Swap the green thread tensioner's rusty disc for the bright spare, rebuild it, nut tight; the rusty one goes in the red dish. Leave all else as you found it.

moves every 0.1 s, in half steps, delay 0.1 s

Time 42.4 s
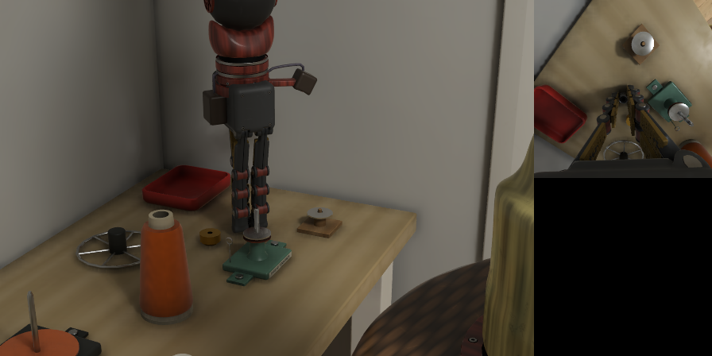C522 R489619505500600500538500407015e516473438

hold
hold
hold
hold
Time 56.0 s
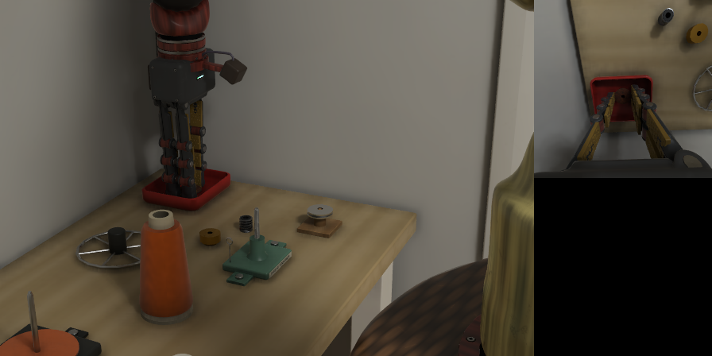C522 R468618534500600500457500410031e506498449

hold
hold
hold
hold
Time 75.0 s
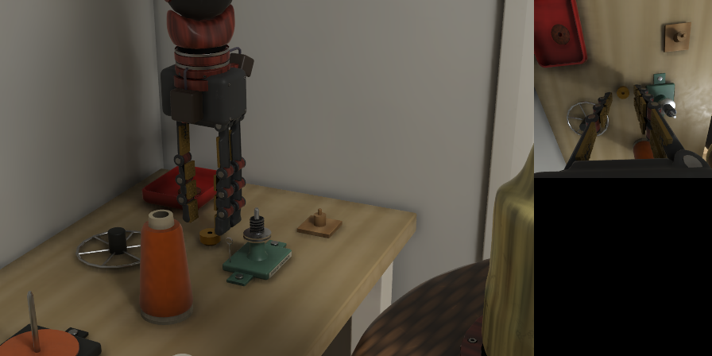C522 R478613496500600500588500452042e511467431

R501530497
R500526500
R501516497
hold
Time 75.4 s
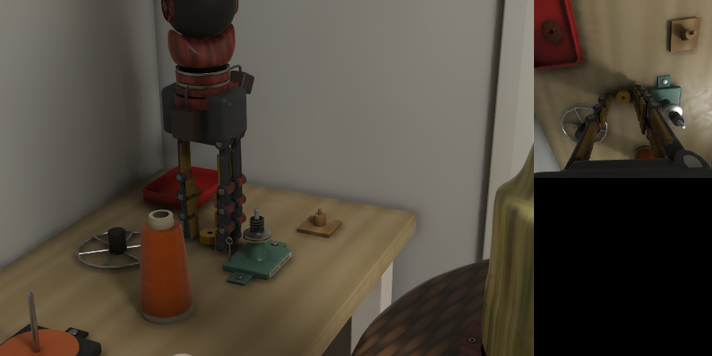C522 R478619496500600500588500452042e510470433

hold
R500496496500500500479
hold
hold
hold
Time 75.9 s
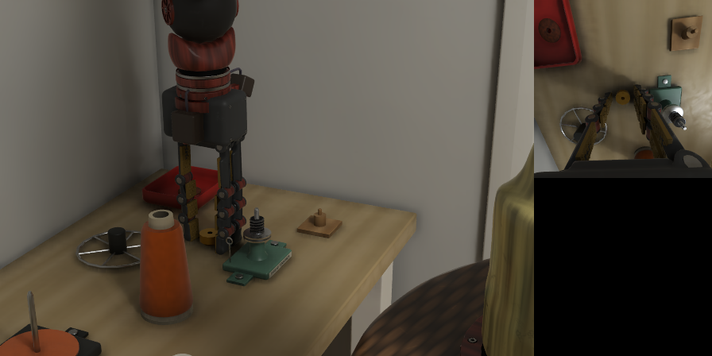C522 R478619496500600500588500452042e510471433

hold
hold
hold
hold
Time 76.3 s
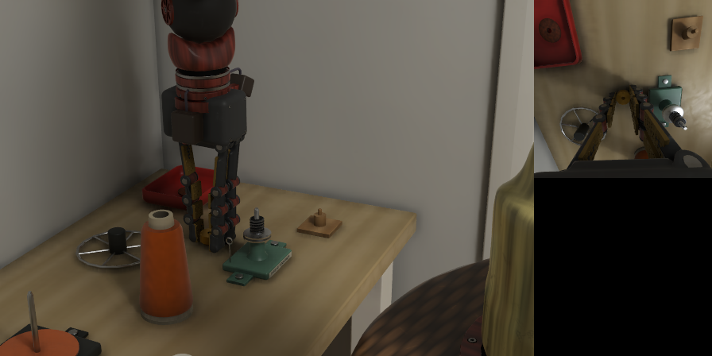C522 R478619496500600500588500452025e510471433

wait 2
R501478497
R501460497
R501442497
R504440494
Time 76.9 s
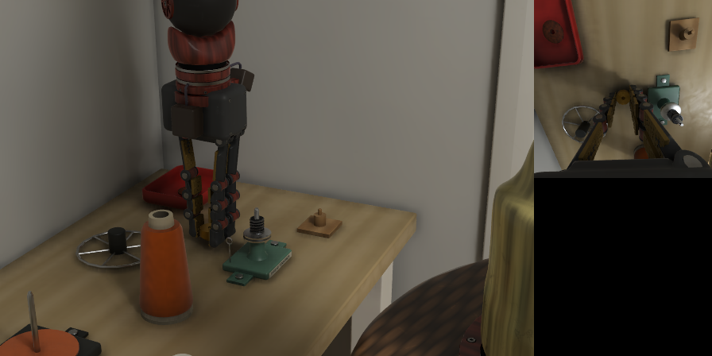C522 R478618496500600500588500452024e510468432

R507438492
R512440487500498500500
R516446483500484500500
R524452477500466500500
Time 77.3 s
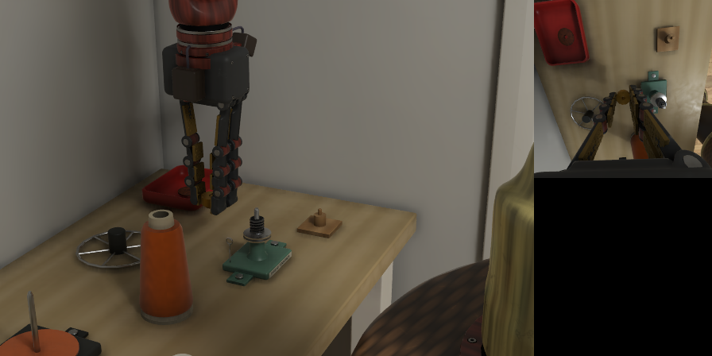C522 R479605495500600500588500452024e513461427

R536468464499446498500
R546478454499430498500
R548492453499424498500
R541496461500428500500
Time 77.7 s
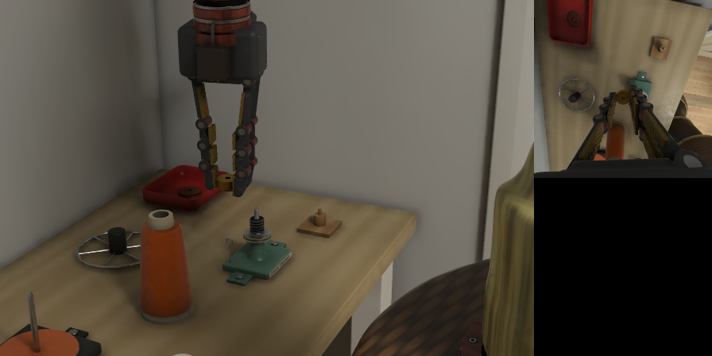C522 R486598489500600500599500484024e518453422

R531508469500454500500
R521512476500480500500
R512510485
R505502493499500498500
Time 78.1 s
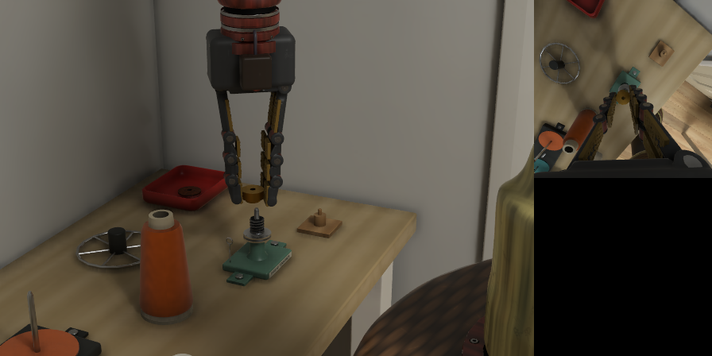C522 R493600482499600500598501518024e521451419

hold
hold
R501498497
R500500496
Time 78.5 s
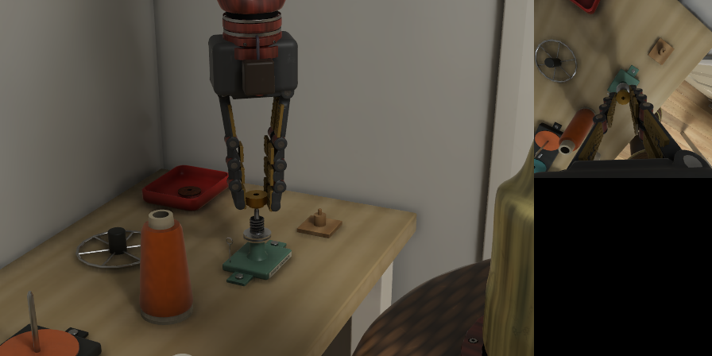C522 R493601482500600500598500518024e521451419

R500506496
R501508497
R501510497
R501510497
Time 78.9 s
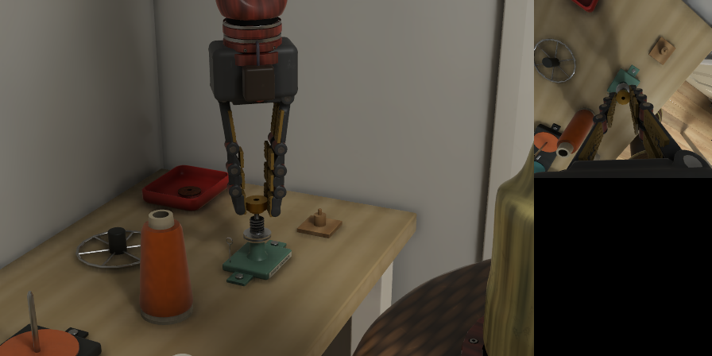C522 R493602482500600500598500518024e521452420

hold
hold
R499500498501550502490
R499500498501600502500
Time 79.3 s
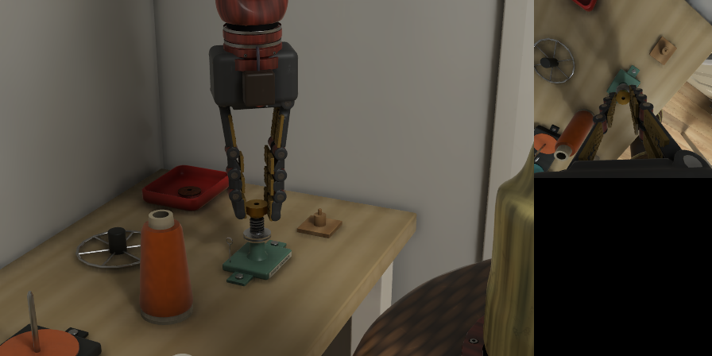C522 R493603482500600500599500517024e520452421

R499500498501628502500
R500500500500630500500
R500500500500632500500
R502500499501632502500
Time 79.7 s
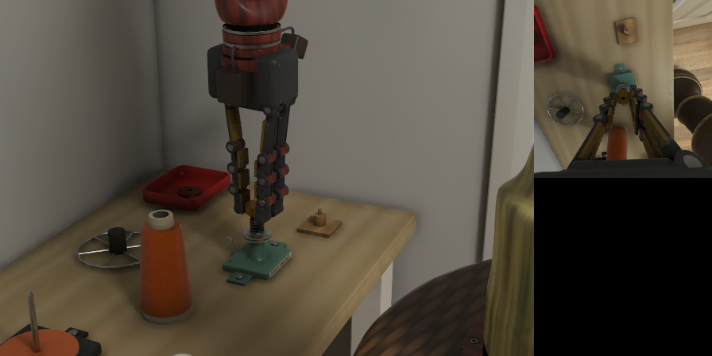C522 R493604482500600500578500437024e520453421

R502500499501632502500
R502500499501632502500
R502500499501632502500
R502500499501632502500
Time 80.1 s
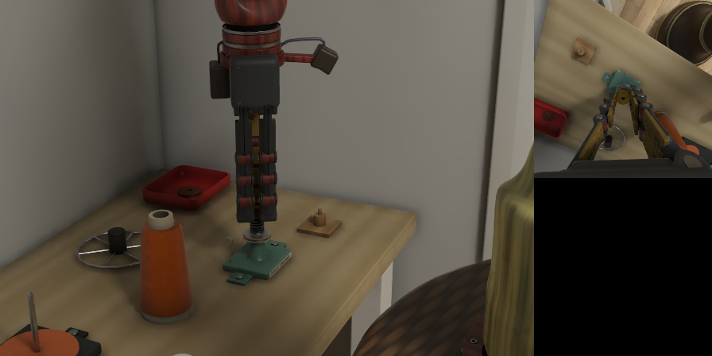C522 R493604482500600500499500400024e520453421

R504498498501632502500
R504498498501632502500
R504498498500632500500
R503498496500632500500
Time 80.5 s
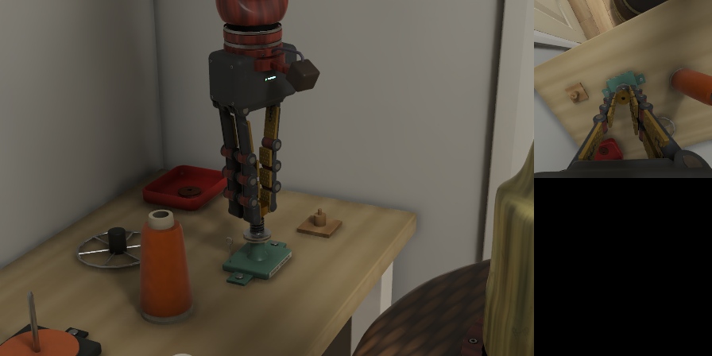C522 R493604482500600500421500439024e520453421

R503498496501632502500
R503498496501632502500
R503498496501632502500
R503498496501632502500
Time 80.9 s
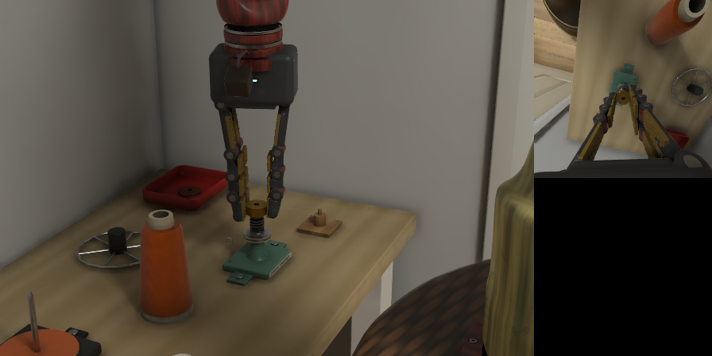C522 R494604482500600500401500513024e521453421

R502498495501632502500
R502498495501630502500
R500498496501630502500
R500498496501630502500
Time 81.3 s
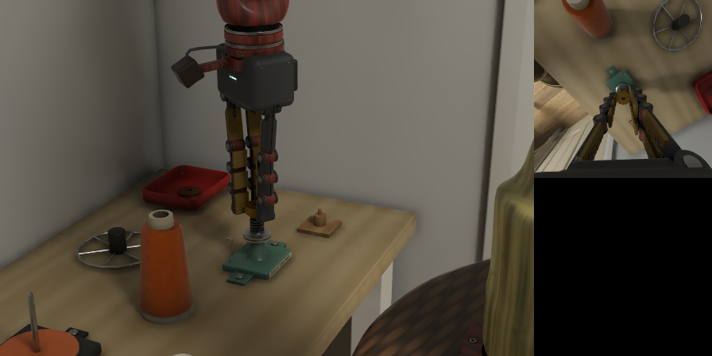C522 R494604482500600500459500591024e521453421

R500498496501632502500
R500498496501632502500
R498498496501630502500
R498498496500622500500
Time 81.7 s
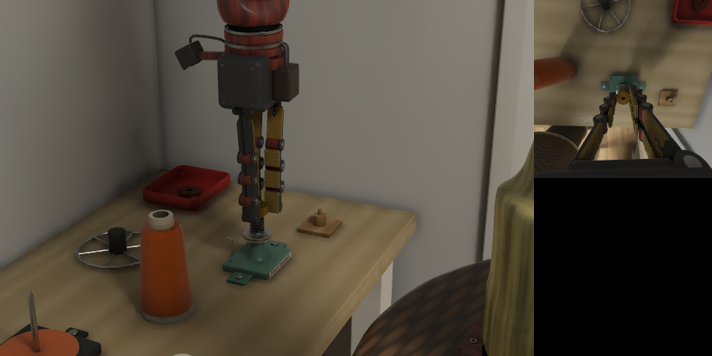C522 R493604482500600500546500589024e521453421

R499498498500580500500
R501498497500534500500
hold
hold
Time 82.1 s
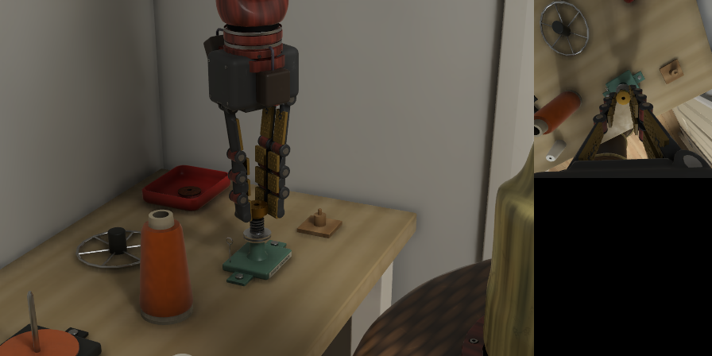C522 R493604482500600500581500558024e520453421

R501498497500500500510
R501498497500500500509
hold
hold
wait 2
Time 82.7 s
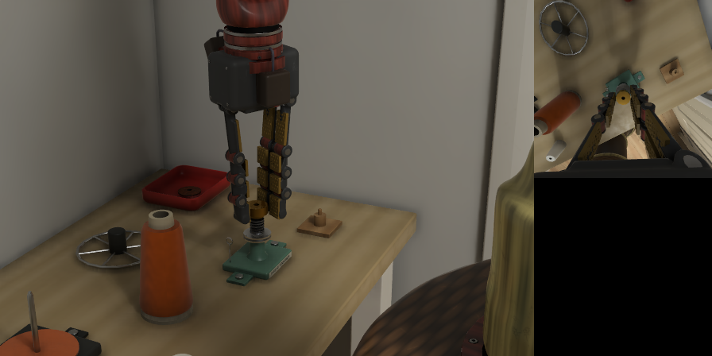C522 R493604481500600500581500558028e520453421

R499496498501492502500
R499496498500450500500
R501496497500404500500
R501496497502376499500
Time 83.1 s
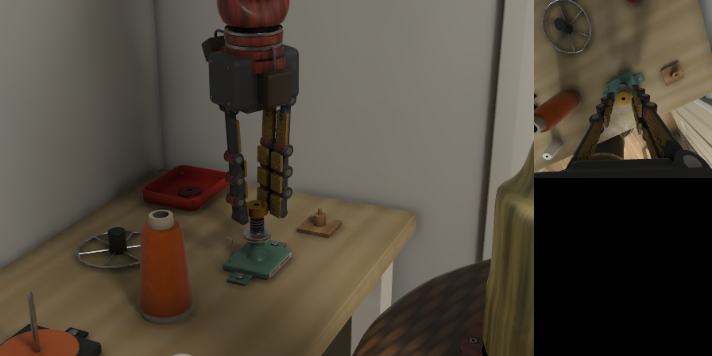C522 R493604482500600500574500568033e521453421

R501496497500370500500
R501496497500370500500
R502496499500370500500
R502496499502370499500
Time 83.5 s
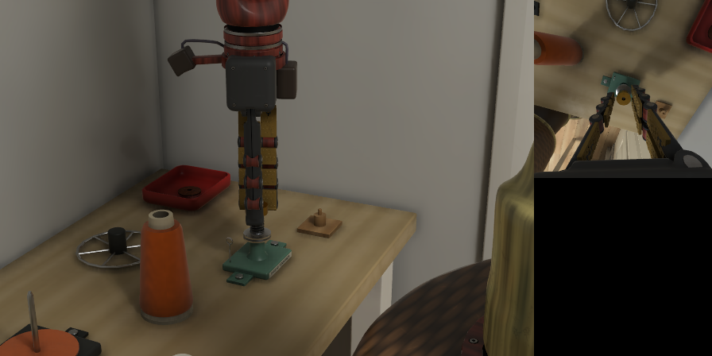C522 R493604482500600500507500600033e521453421

R501496497502368499500
R501496497500368500500
R501496497499370498500
R502496499499370498500
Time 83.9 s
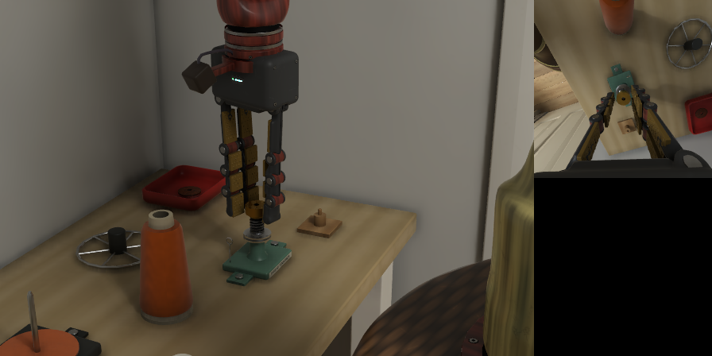C522 R493604482500600500419500559033e521453421

R501496497502370499500
R501496497500370500500
R501496497500370500500
R500496500500370500500
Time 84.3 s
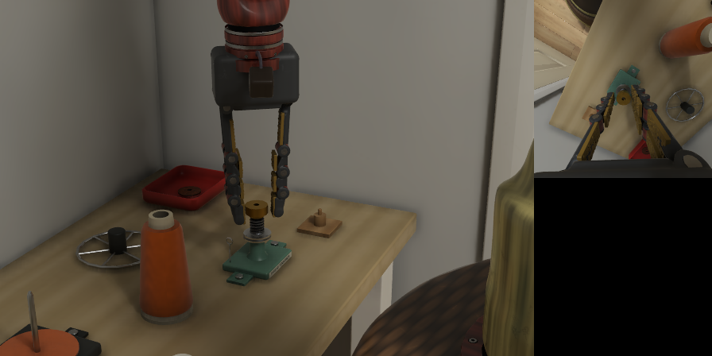C522 R494604482500600500404500474033e521453420

R499496498502370499500
R499496498502368499500
R498496496502368499500
R499496498500370500500
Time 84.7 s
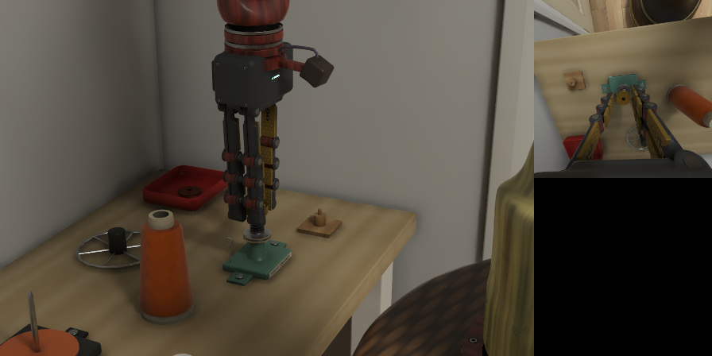C522 R493604482500600500461500408033e521453420

R501496497499370498500
R501496497501370497500
R500496496502378499467
R500496496500420500500
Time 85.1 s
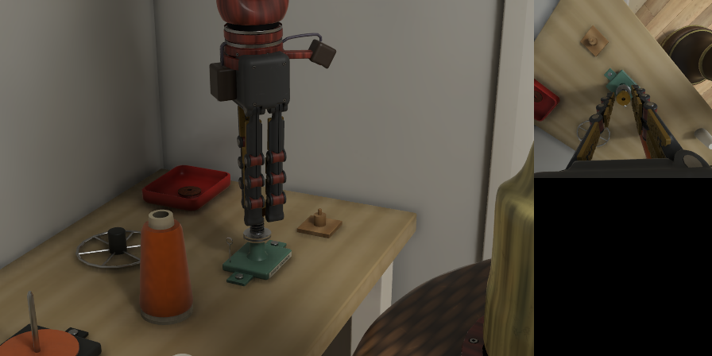C522 R493604482500600500548500412033e521453421

R501496497500466500500
hold
hold
hold
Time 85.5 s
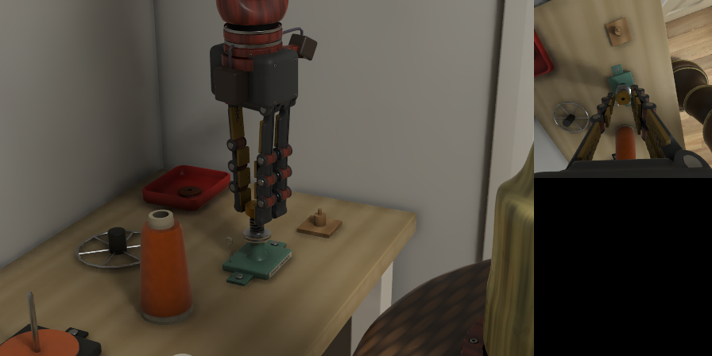C522 R493603482500600500575500434028e521453420

hold
hold
hold
hold
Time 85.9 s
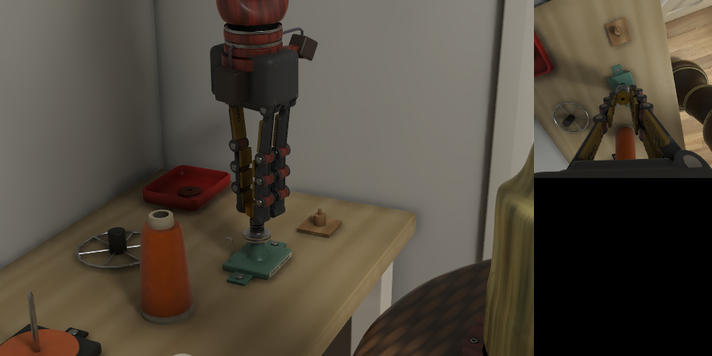C522 R493604482500600500575500434024e521453420

R499496498500508500500
R499498498501550502500
R499498498501596502500
R499498498501624502500
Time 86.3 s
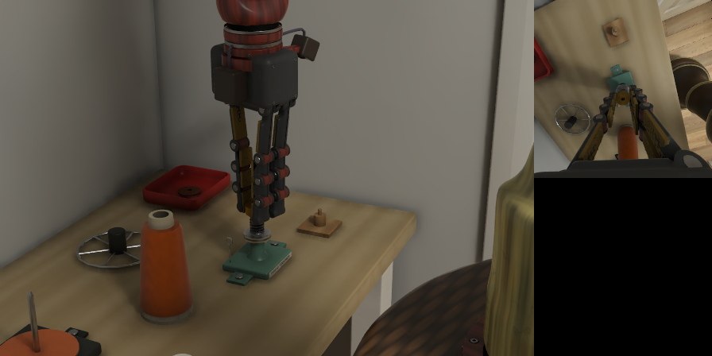C522 R493604482500600500567500426024e521453420

R499496498501630502500
R499498498501630502500
R502498499501632502500
R502498499501632502500
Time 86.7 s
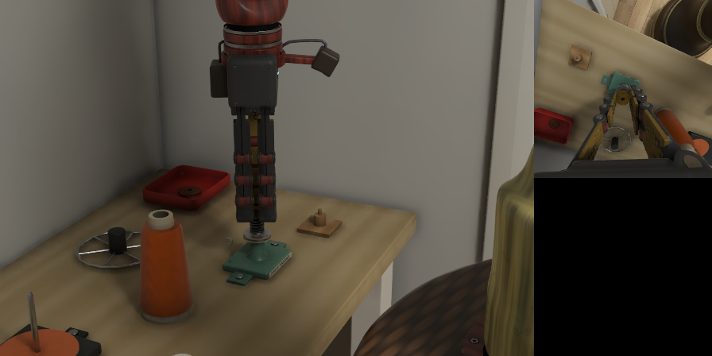C522 R493604482501600500487500401024e520453421

R502498499501632502500
R502498499501630502500
R502498499501630502500
R502498499503632501500
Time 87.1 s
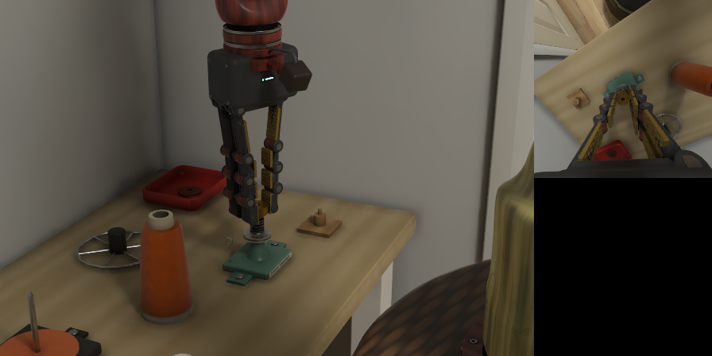C522 R493604482501600499421500439024e520453421

R502498499503632501500
R501498497503632501500
R503498496501632502500
R503498496501632502500
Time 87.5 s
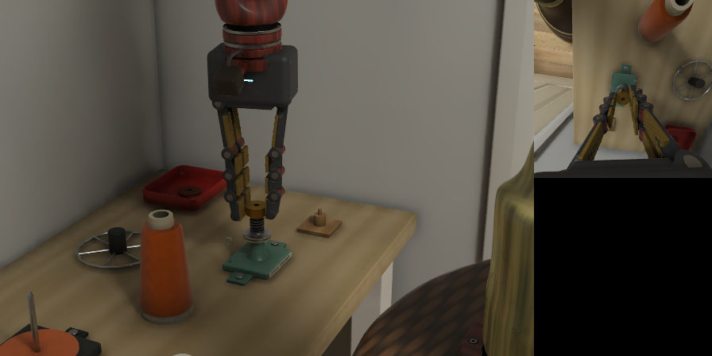C522 R493604482500600499406501535024e520453421

R503498496501630502500
R503498496500630500500
R503496496500630500500
R503496496502630499500
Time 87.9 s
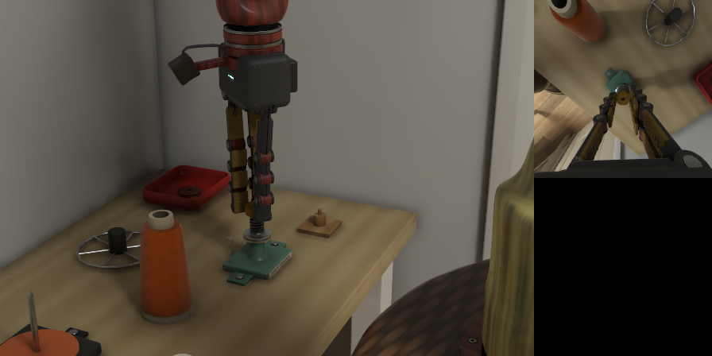C522 R493604482500600499469501595024e521453421

R501496497500630500500
R500498496500632500500
R500498496500624500500
R500496496500580500500
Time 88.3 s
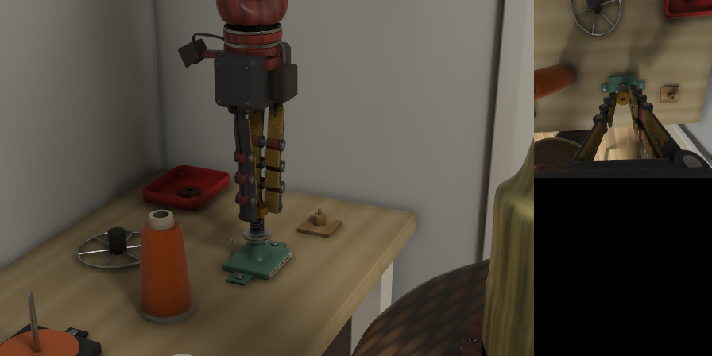C522 R493604482500600499545501589024e521453421

R500496496500534500500
hold
hold
R500496496500498500510
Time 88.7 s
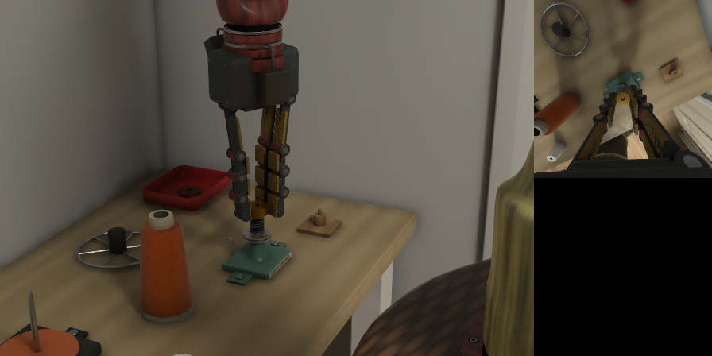C522 R493604482500600499581500558024e521453421

R500496496500498500509
hold
hold
hold
R501496497
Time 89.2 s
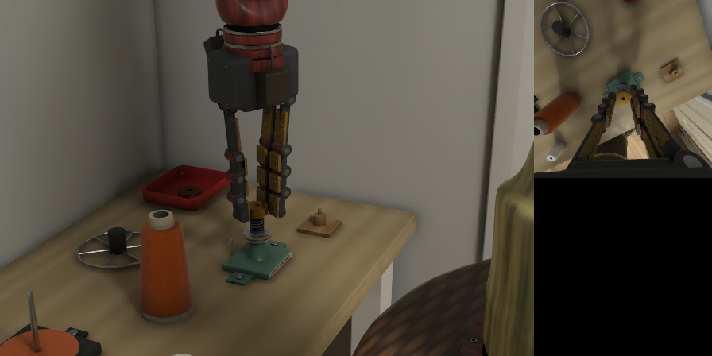C522 R493604482500600499581500558029e521453420

R502498499500492500500
R502498499502450499500
R501496497502404499500
R500496496500376500500
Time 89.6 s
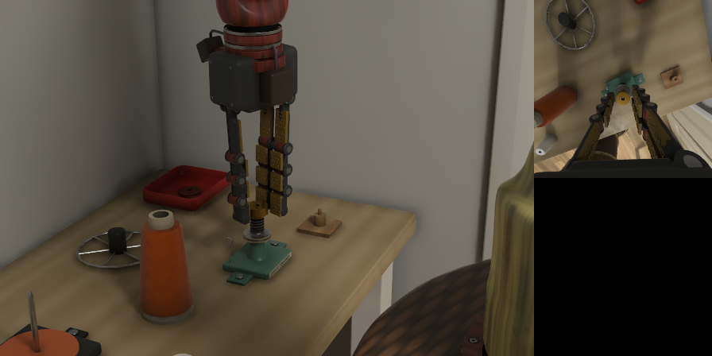C522 R493604482500600500567500574033e521453421

R501496497500370500500
R501496497500370500500
R501496497500370500500
R501496497500370500500
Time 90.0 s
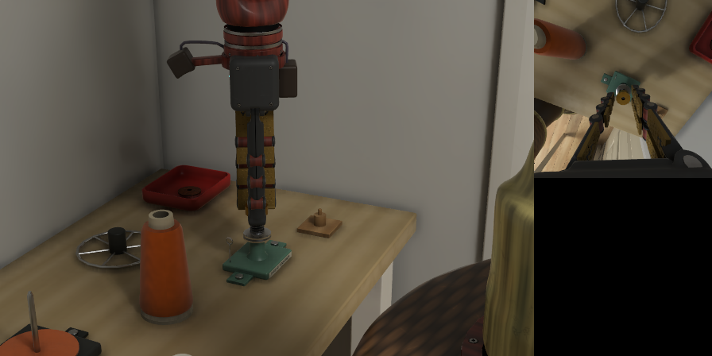C522 R493604482500600500485500599033e521453420

R502496499500370500500
R502496499500370500500
R501496497502370499500
R501496497502368499500
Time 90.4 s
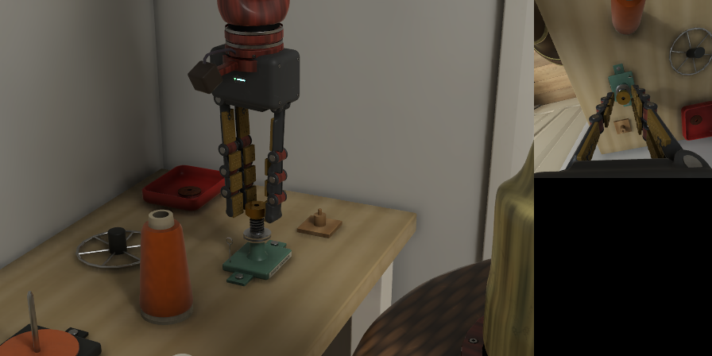C522 R494604482500600500413500550033e521453420

R501496497502368499500
R500496500499370498500
R500498500499370498500
R499498498500370500500
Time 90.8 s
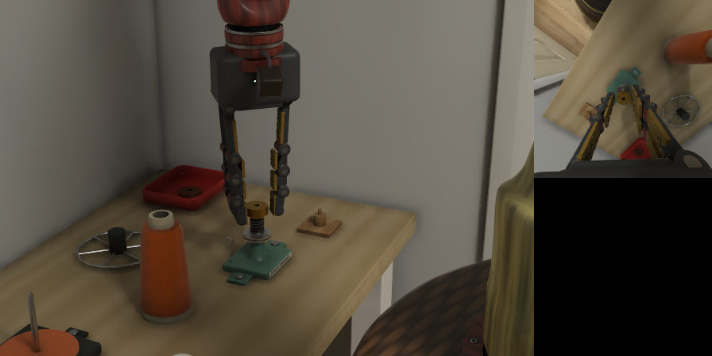C522 R494604482500600500407500463033e521453420

R501496497500370500500
R501496497502370499500
R501496497502368499500
R500498496500368500500
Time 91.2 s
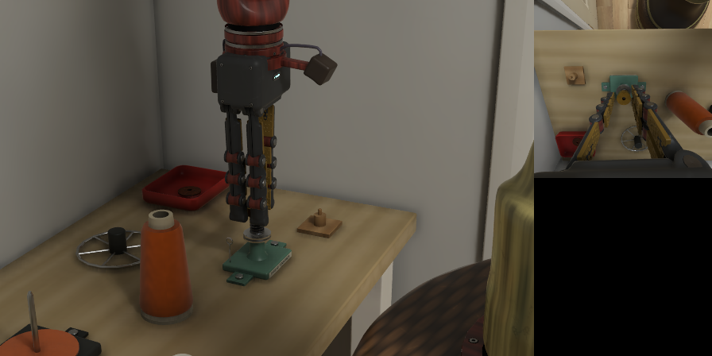C522 R494604482500600500471500404033e521453420

R499496498500370500500
R499496498502370499500
R498496496502378499467
R500496496500420500500
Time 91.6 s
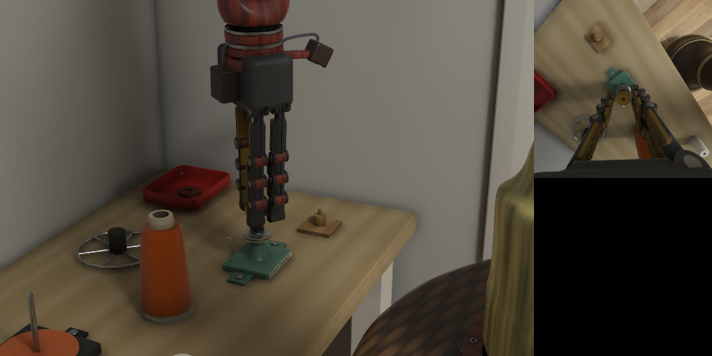C522 R493604482500600500557500418033e521453421

R501496497500466500500
hold
hold
hold
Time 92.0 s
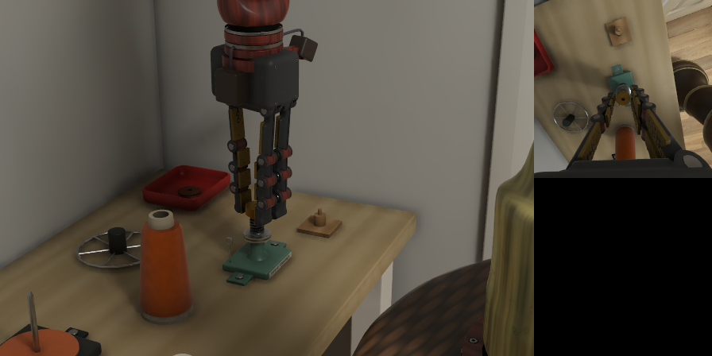C522 R493604482500600500576500435030e521453420

hold
hold
hold
hold
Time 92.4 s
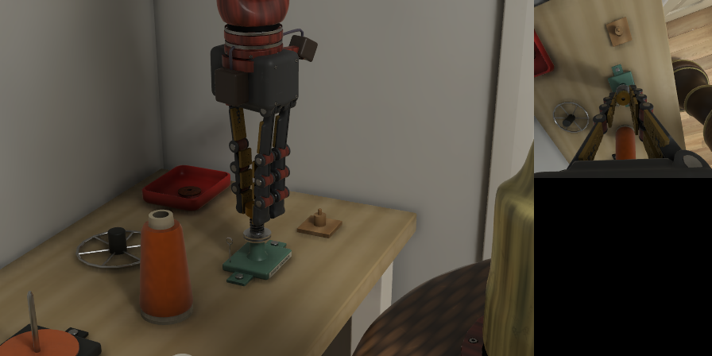C522 R493604482500600500576500434024e521453420

R500496496500508500500
R501496497500550500500
R501496497500596500500
R501496497500624500500
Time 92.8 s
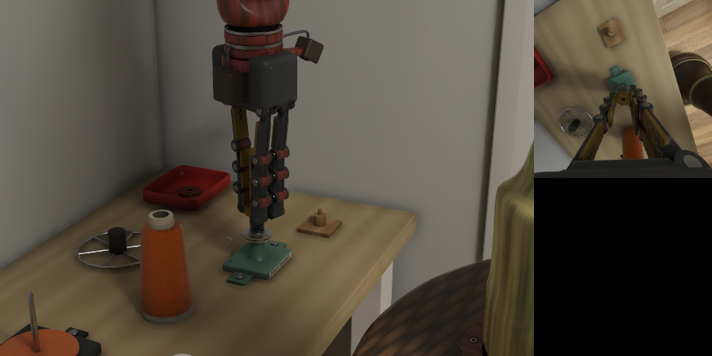C522 R493604482500600500567500426024e521453420

R501496497500630500500
R501496497501630502500
R501496497501630502500
R501496497501630502500
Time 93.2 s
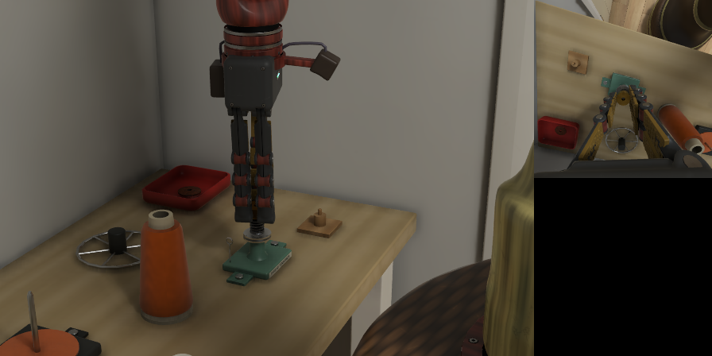C522 R494604482500600500487500401024e521453420

R501496497501632502500
R501496497501632502500
R501496497501630502500
R501496497501630502500
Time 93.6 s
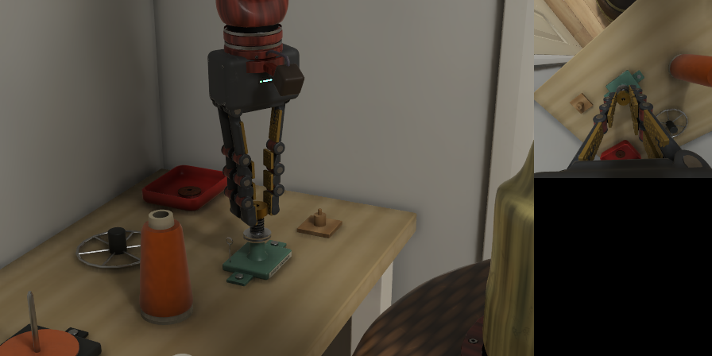C522 R494604482501600500409501459024e521453420

R501496497501630502500
R501496497501630502500
R501496497501630502500
R501496497501632502500
